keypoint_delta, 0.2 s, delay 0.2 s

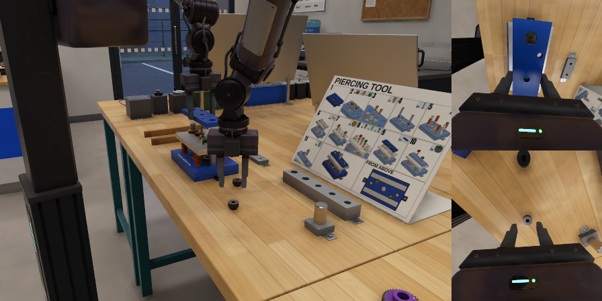R 15 335 746, 0 100 0, 100 0 -8, 41. L -72 238 1016, 0 100 0, 90 0 44, 58. Base. Camera 403, 0 33 94, 100 1 0

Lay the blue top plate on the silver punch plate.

R502520497500501499500500500 L501515502487499492515500506 B500500500
